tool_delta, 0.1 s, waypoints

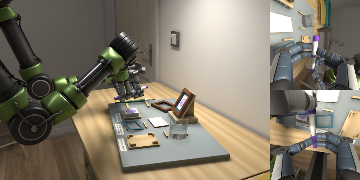R -57 317 907, 5 97 26, 46 21 -86, 3, tips 0 -11 128, 12 10 130, -12 10 130. L 14 303 928, 42 42 -81, 1 -89 -45, 5, tips 0 10 126, 12 -12 130, -12 -13 130. Base. Camera 1310, -1 30 95, 100 2 0

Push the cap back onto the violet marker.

R498500499500501501497t500519484i500485490m500484490 L502500501500500500495t500482487i500518489m500518489
